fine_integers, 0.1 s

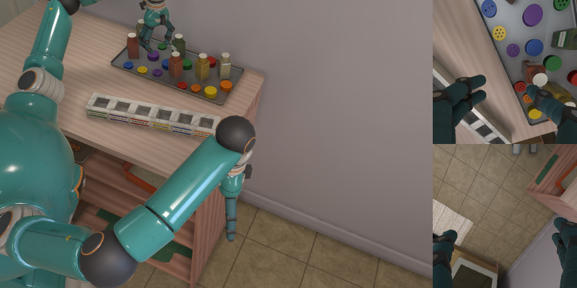R 510 -252 1150, 0 0 -100, 0 100 0, 126, tips 0 -75 146, 12 74 147, -12 74 147. L 441 476 1049, 0 0 -100, 88 48 0, 54, tips 0 38 146, 12 -33 147, -12 -33 147. Base. Camera 332 -732 1947, 19 62 -76, 98 -20 8
50963,-25203,114991,-8,-31416,-21,12610,0,-7489,14558,1151,7363,14674,-1152,7364,14674,44123,47636,104949,15992,26968,-27,5425,0,3808,14567,1151,-3327,14661,-1151,-3327,14661,0,0,0

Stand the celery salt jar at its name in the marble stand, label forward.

50954,-25202,115006,-9,-31414,-11,12610,0,-7487,14559,1152,7360,14675,-1151,7360,14675,43349,53595,104240,11198,29271,133,4360,0,3318,14498,1151,-3150,14619,-1152,-3150,14619,-10,0,1
